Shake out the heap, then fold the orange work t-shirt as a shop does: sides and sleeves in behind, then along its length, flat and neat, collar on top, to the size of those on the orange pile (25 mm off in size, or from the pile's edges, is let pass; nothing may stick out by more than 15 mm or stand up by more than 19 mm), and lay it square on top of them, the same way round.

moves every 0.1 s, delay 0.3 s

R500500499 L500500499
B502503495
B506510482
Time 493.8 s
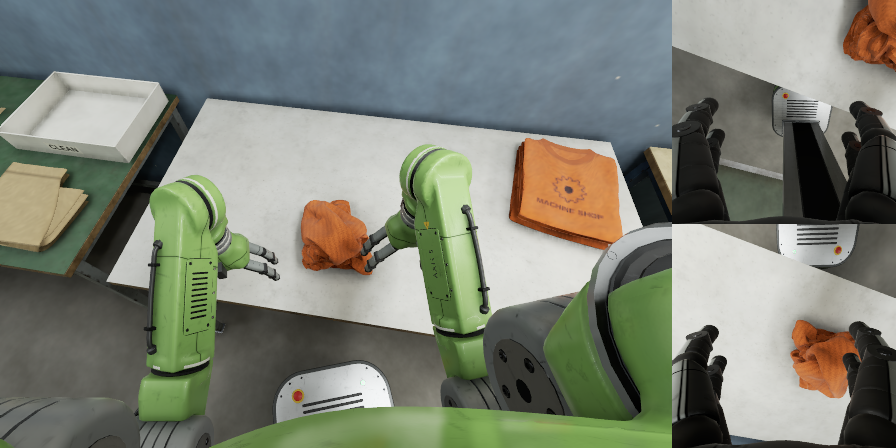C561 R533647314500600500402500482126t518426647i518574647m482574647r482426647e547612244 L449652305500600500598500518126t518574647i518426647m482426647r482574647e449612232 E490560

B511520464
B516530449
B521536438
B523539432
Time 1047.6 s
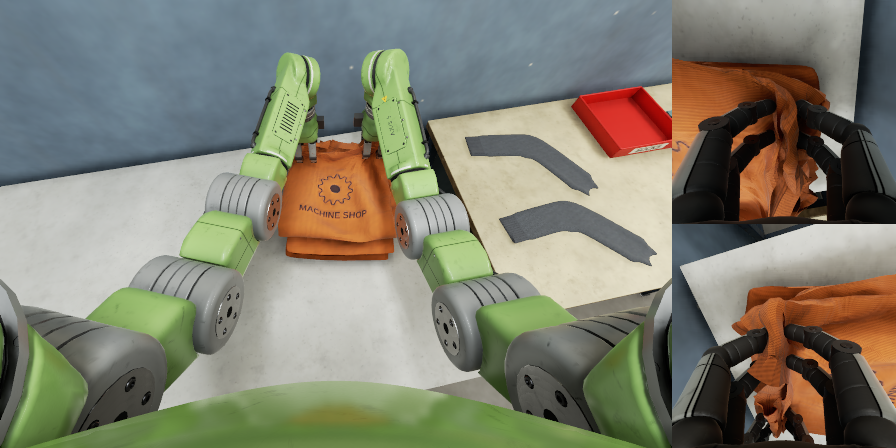C564 R523661384500599511501511401002t519489645i518508644m482508645r482491645e537611302 L480668387499600507499493600020t518518647i518482646m482483647r482517646e464605307 E500563

Lt500495498i500508498m500509497r500493498
L500499499t500493498i500511497m500512497r500490497
L500499499t500495499i500507498m500507498r500493498
Lt500499500i500502500m500502500r500498500
L500498500i500499501m500499501
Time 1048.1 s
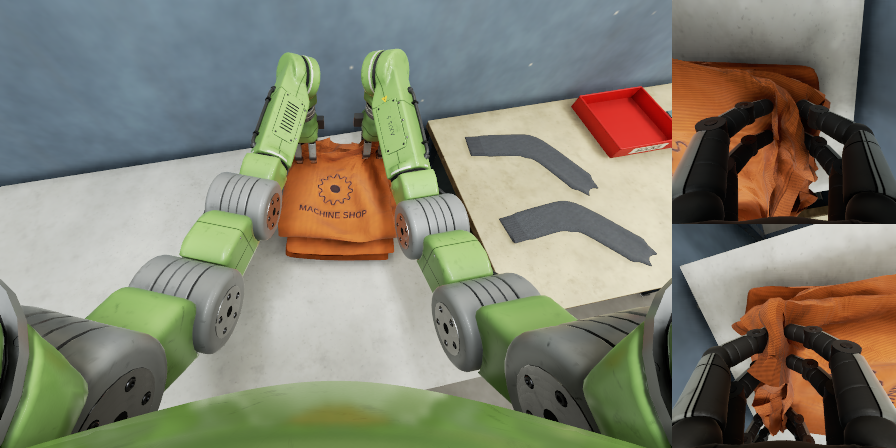C564 R523661384500599511501511401002t519489645i518508644m482508645r482491645e537611302 L480668388499600507499493600019t518518646i518483646m482484646r482518646e464605307 E500563

Li500499501r500501501
Lt500501501i500499501m500499501r500501501
Li500499501m500499501r500501501
hold
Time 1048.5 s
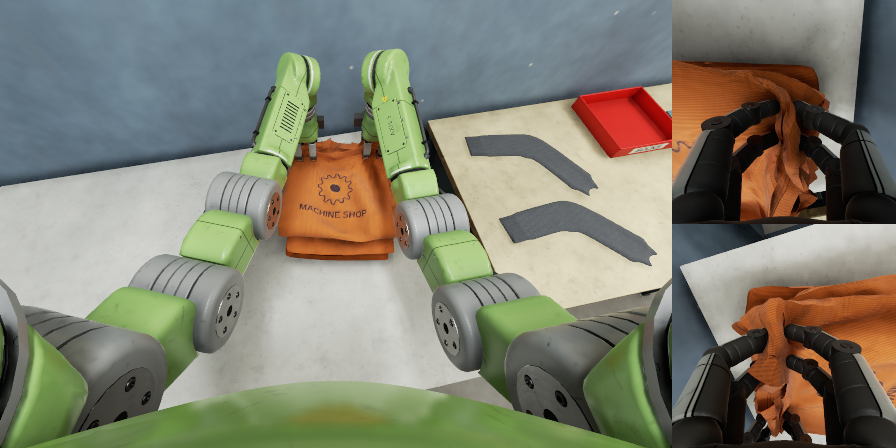C564 R523661384500599511501511401002t519489645i518508644m482508645r482491645e537611302 L480668388499600507499493600010t518514645i518488645m482489645r482513645e464605308 E500563

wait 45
L500496498
L500494498501500500500
L500493497
L500493497501500500500
L500493497501500500500
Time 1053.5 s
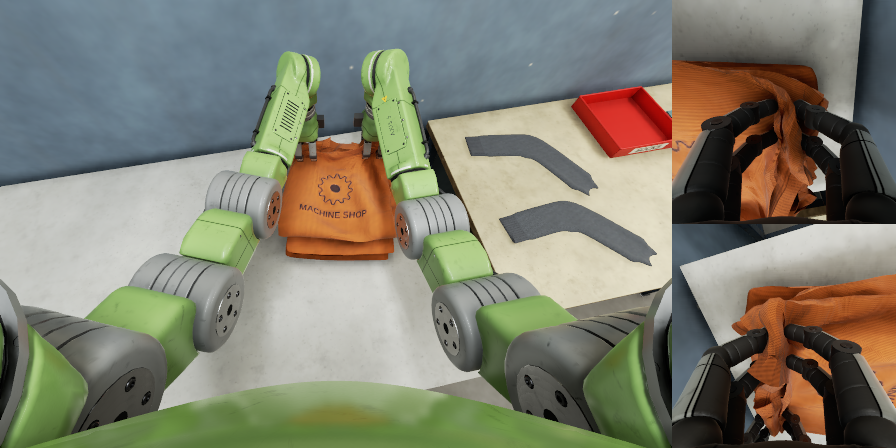C564 R523661384500599511501511401002t519489645i518508644m482508645r482491645e537611302 L480667388499600507499493600013t518515646i518486646m482487646r482514646e464604308 E500563

L500494497
hold
L499498499
hold
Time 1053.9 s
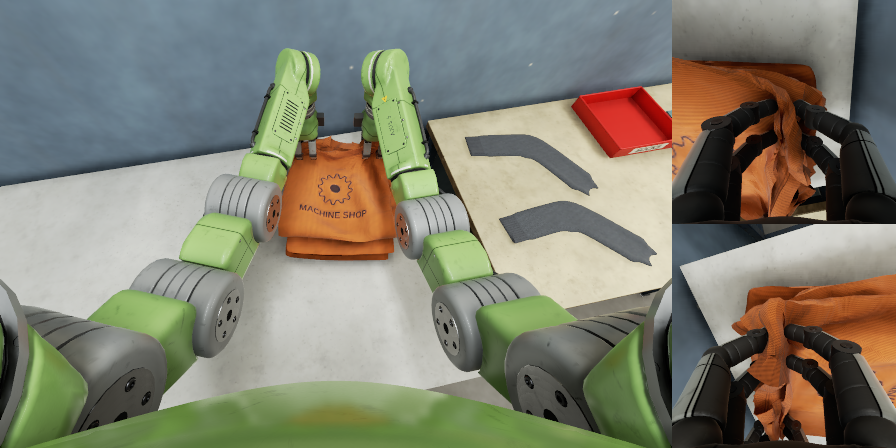C564 R523661384500599511501511401002t519489645i518508644m482508645r482491645e537611302 L480665387499600508499492600013t518515646i518486646m482487646r482514646e464605306 E500563

hold
L500499498r500501500
hold
hold
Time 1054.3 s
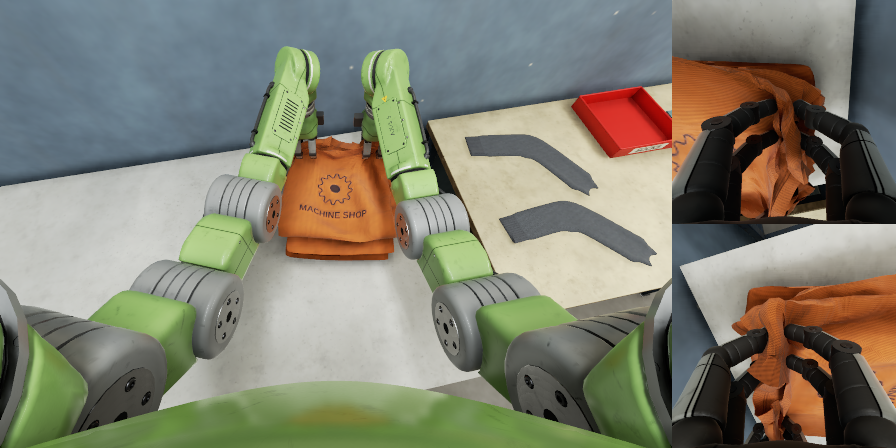C564 R523661384500599511501511401002t519489645i518508644m482508645r482491645e537611302 L480664387499600508499492600013t518515646i518486646m482487646r482514646e464605306 E500563

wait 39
R500497497 L500496496501500500500
R500494495 L500492494
R500492494 L500490493
R500492494501500500500 L500489493501500500500
R500492495 L500490494
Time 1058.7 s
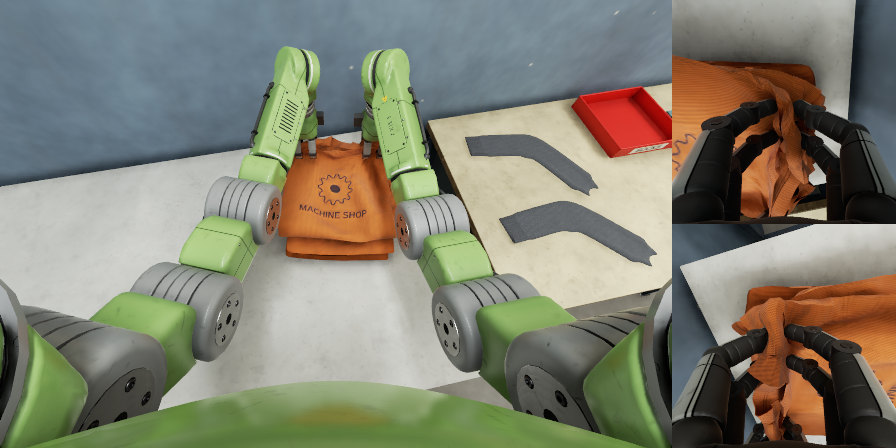C564 R523660384500599511501511401002t519489645i518508644m482508645r482491645e537611301 L480663386499600509499491600013t518515646i518486646m482487646r482515646e464605305 E500563

R500494495 L500492494
R500495497 L500494496
L500497497500500500500
L499499499
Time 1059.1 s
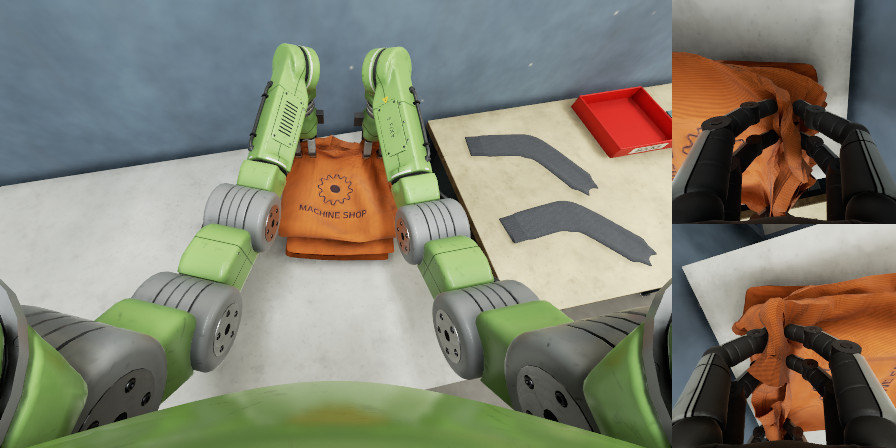C564 R523658382500599512501512401002t519489645i518508644m482508645r482491645e537612300 L480659385499599510499490599013t518515646i518486646m482487646r482515646e463606303 E500563

hold
hold
hold
hold
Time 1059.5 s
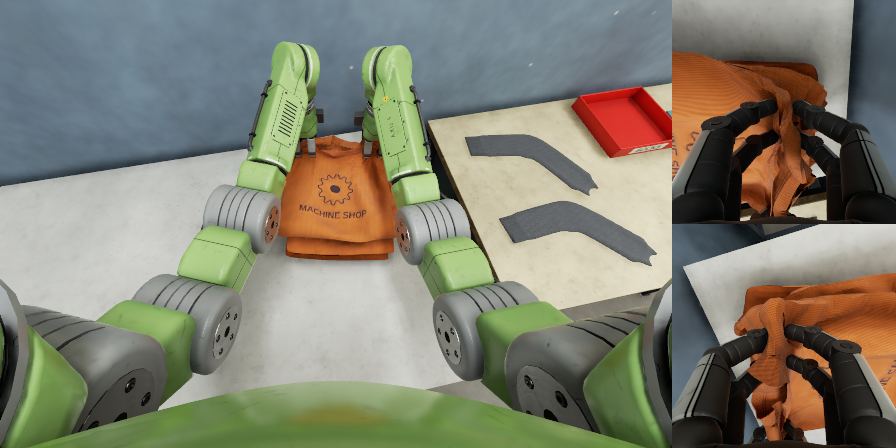C564 R523657382500599512501512401002t519489645i518508644m482508645r482491645e537612300 L480659384499599510499490599013t518515646i518486646m482487646r482515646e463606303 E500563

hold
hold
R500499499501500500500
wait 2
Lt500498499i500502499m500502499r500498499
Lt500493498i500509497m500509497r500491497
Lt500488495i500516493m500516493r500483493
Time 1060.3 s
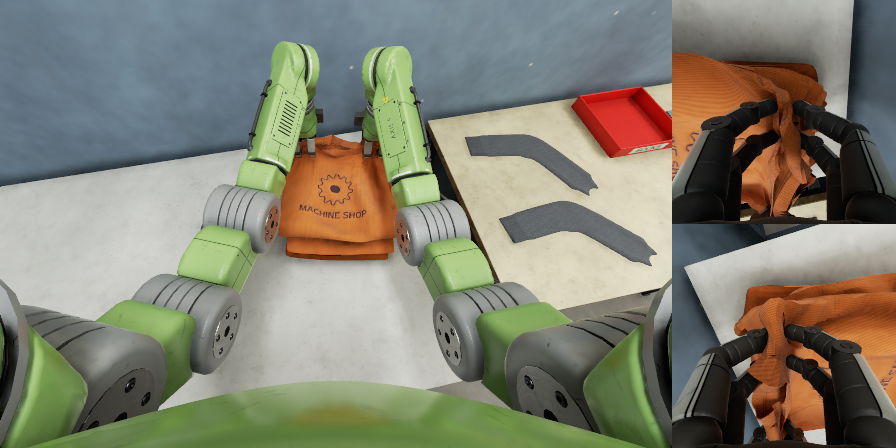C564 R523657382500599513501513401002t519489645i518508644m482508645r482491645e537612299 L480659384499599510499490599013t518515646i518486646m482487646r482515646e463606303 E500563

Lt500486494i500519490m500519490r500480491
Lt500488495i500517492m500518492r500482492
Li500517492m500518492
hold
Lt500488495i500518491m500518491r500481491
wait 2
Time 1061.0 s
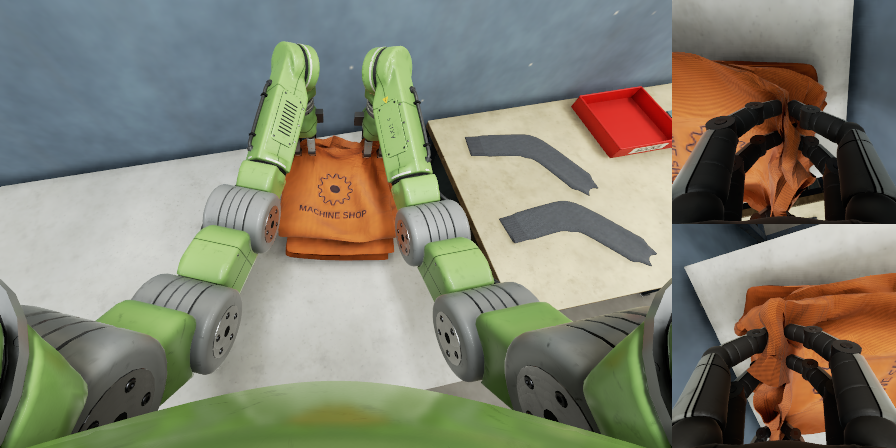C564 R523657382500599513501513401002t519489645i518508644m482508645r482491645e537612299 L480659384499599510499490599002t518509645i518491645m482493645r482510645e463606303 E500563

R500492490501500500500 L500491488502500500500t500488494i500519491m500519490
R500485482502500500500 L500483478503500500500
R500481478502500500500e501504491 L501479473503500500500e498505477
R500481478502500500500 L501479473503500500500
R500482479503500500500 L500480474503500500500
R500484479502500500500 L500482475503500500500
